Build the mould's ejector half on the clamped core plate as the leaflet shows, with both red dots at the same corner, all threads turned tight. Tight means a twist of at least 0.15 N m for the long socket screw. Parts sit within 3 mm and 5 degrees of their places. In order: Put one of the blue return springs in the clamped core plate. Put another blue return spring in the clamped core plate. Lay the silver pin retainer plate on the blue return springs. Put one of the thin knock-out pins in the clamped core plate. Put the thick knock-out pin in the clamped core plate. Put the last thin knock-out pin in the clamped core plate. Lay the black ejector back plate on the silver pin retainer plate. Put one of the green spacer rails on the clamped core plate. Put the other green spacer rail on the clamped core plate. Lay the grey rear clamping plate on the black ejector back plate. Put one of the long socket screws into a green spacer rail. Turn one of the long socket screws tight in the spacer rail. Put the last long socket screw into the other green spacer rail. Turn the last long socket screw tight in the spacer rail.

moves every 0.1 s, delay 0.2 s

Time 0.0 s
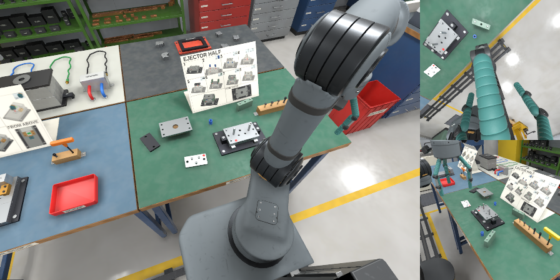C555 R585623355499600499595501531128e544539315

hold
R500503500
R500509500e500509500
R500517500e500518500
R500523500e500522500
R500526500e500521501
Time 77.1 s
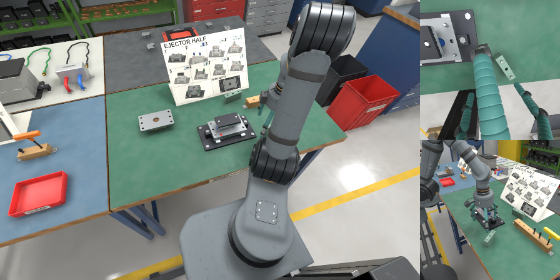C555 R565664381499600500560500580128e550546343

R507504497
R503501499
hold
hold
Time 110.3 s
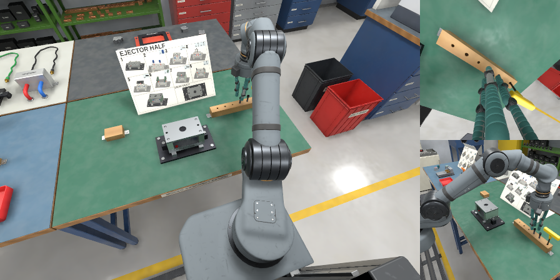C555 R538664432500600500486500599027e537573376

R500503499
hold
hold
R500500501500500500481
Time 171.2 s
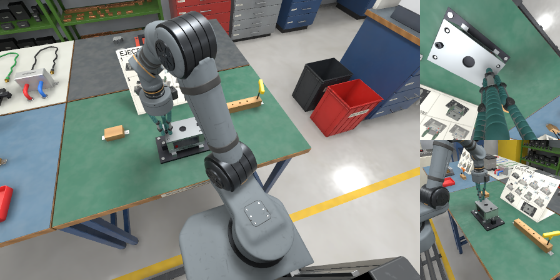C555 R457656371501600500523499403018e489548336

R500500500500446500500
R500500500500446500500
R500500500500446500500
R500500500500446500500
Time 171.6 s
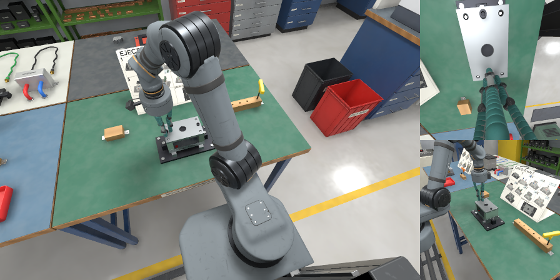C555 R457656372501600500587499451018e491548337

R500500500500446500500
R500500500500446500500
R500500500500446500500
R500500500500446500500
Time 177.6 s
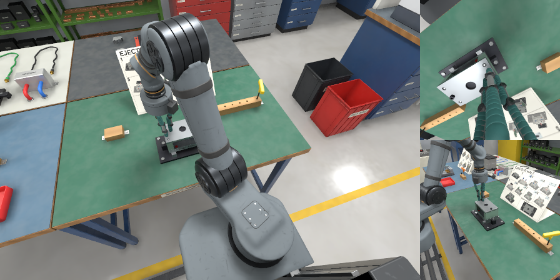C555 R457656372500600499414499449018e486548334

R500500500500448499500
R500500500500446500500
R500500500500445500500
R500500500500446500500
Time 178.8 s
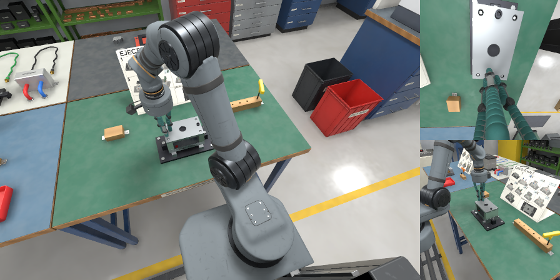C555 R457656372501600500595499470018e490548337

R500500500500446500500
R500500500500446500500
R500500500500446500500
R500500500500446500500
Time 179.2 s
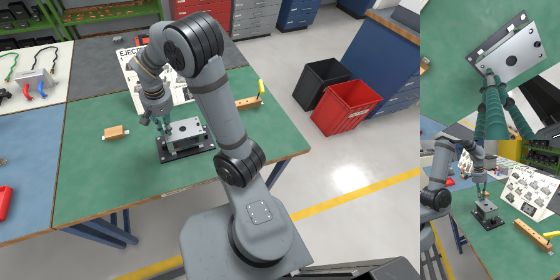C555 R457656372500600501587499550018e492549338

R500500500500446500500
R500500500500446499500
R500500500500446499500
R500500500500446500500
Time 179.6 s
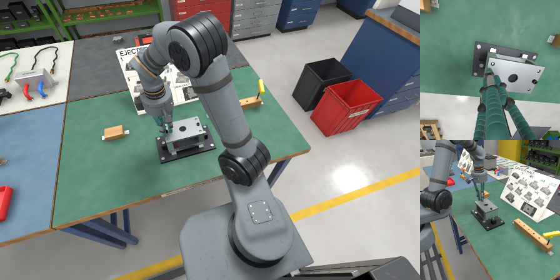C555 R457656372500600500522500598018e494549339

R500500500500446500500
R500500500501446500500
R500500500501446500500
R500500500500445500500
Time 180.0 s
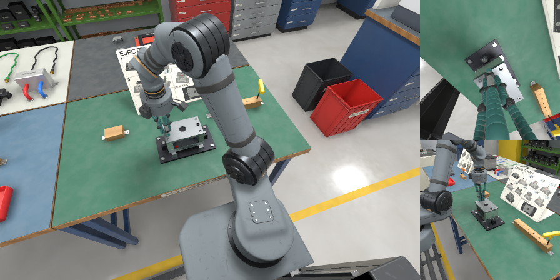C555 R457656372500600500443500582018e495550339

R500500500500445499500
R500500500500450499500
R500500500500469500500
R500500500
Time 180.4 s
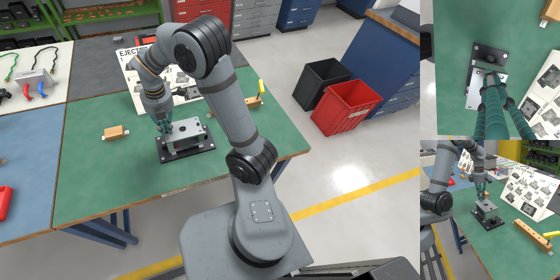C555 R457656372500600500401500514018e496551340

hold
hold
R500500500500500500482
hold
hold
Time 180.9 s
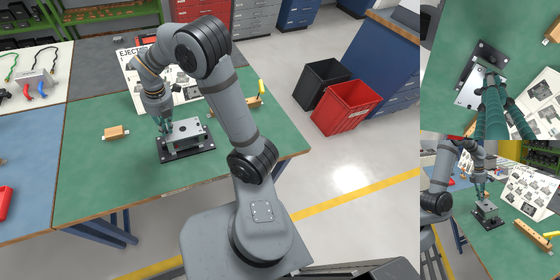C555 R457656372500600499400500496018e496551340

hold
hold
hold
R500500499500512500500
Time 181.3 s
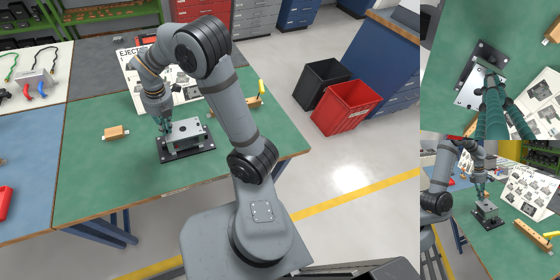C555 R457656372500600499400500496012e496551340

R500500500500534500500
R500500500500549500500
R500500500500554500500
R500500500499555501500
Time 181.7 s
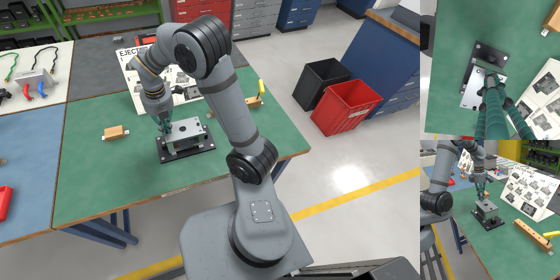C555 R457656372500600500402500520012e496551340

R500500500499554501500
R500499500499554501500
R500499500500554500500
R500499500500554500500
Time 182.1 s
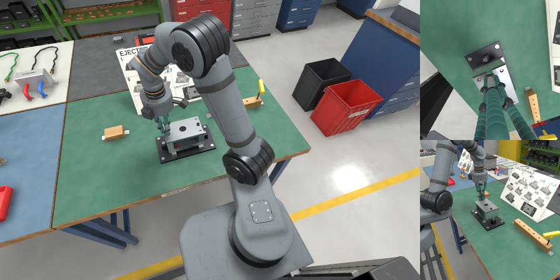C555 R457656372499600500448500585012e495550339

R500499500500554501500
R500499500500554501500
R500499500499554501500e500500500
R500499500499554501500
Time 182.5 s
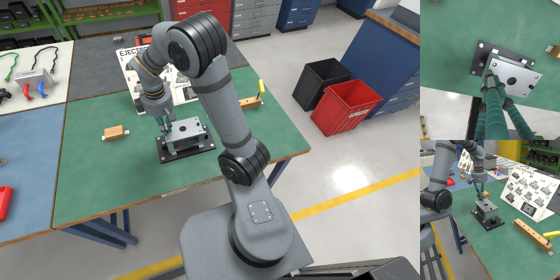C555 R457656372500600501528499596012e494549338

R501499500500554501500
R500499500500555500500
R500499500500555500500
R500499500500554500500
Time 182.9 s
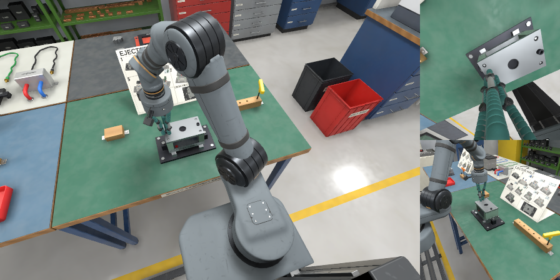C555 R457656372500600501589500545012e493549338

R501499500500554501500
R501499500500554501500
R501499500500554500500
R500499500499554500500
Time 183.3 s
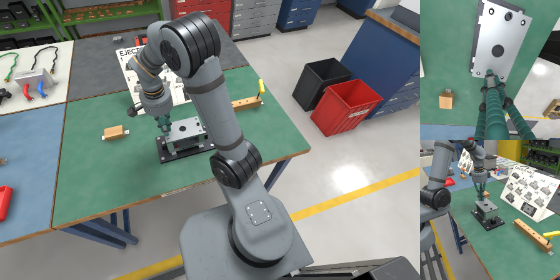C555 R457656372500600500593500464012e491548337

R500499500499554500500
R501499500500554500500
R501499500500554500500
R501499500500554500500
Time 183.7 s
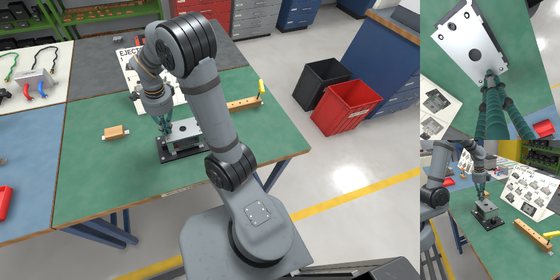C555 R457656372500600499537499407011e489548336

R501499500500554500500e498499498
R501499500500554500500
R501499500500554500500
R501499500500542500510
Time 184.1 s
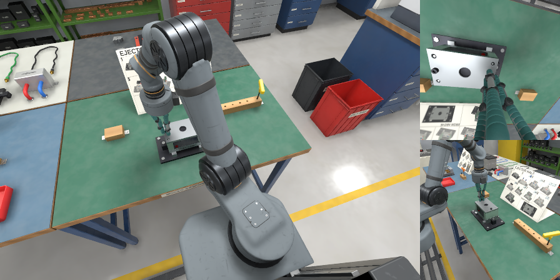C555 R457656372500600500456500410011e488548335

R501499500500520500506
hold
hold
R499500500500487500500
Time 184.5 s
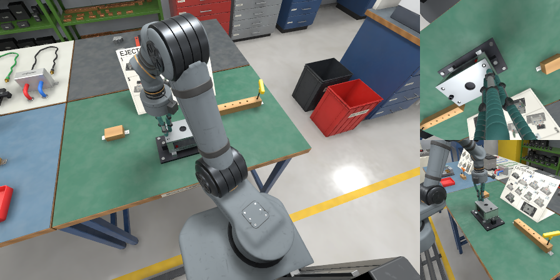C555 R457656372500600500414500449014e487547334

R499500500500465500500
R500500500500451500500
R500500500500446499500
R500500500500446499500
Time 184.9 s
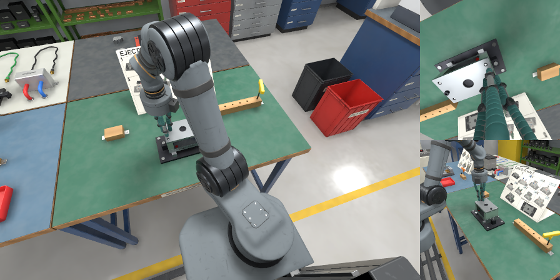C555 R457656372500600500422500437018e487548334

R500500499500446500500
R500500500500446500500
R500500500500446500500
R500500500500446500500
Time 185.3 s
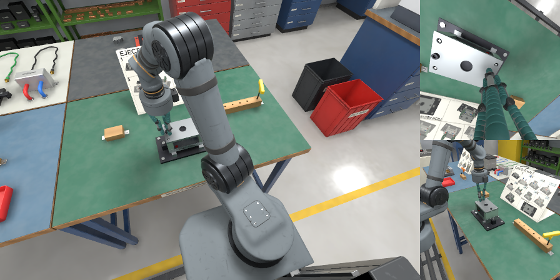C555 R457656372501600500492500400018e488548336

R500500500500446500500
R500500500500446500500
R500500500500446500500
R500500500500446500500
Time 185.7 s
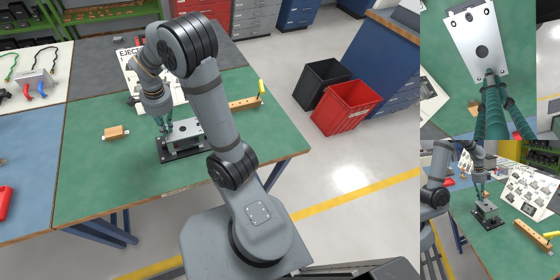C555 R457656372501600500575500434018e490548337

R500500500500446500500
R500500500500446500500
R500500500500446500500
R500500500500446500500
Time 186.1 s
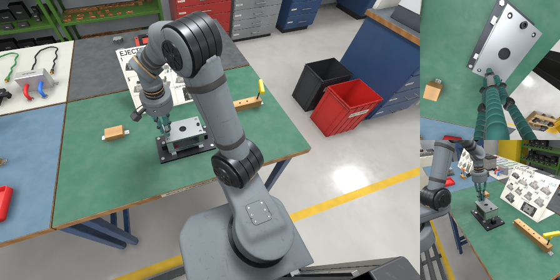C555 R457656372500600501599500511018e492549338

R500500500500446500500
R500500500501446500500
R500500500501446499500
R500500500500446499500
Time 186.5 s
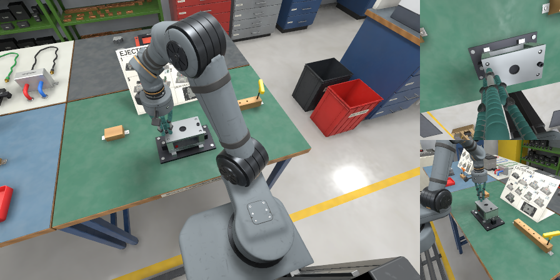C555 R457656372500600500559500581018e494549338

R499500500500446499500
R500500500500446500500
R500500500500445500500
R500500500500446500500
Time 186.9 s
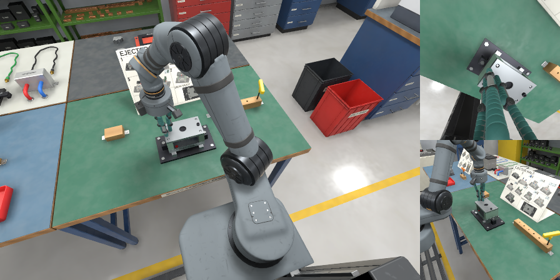C555 R457656372500600501481499598018e495550339

R500500500500446500500
R500500500501446500500
R500500500501446500500
R500500500500458499500
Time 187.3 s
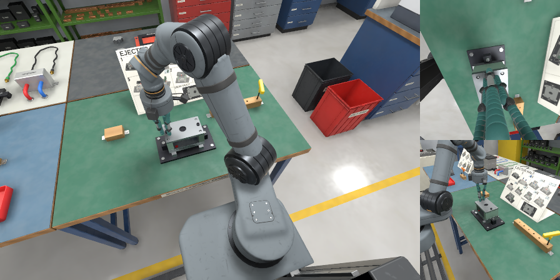C555 R457656372499600500415500552018e496551340

R500500500500480499500
hold
hold
R501500500500500500482
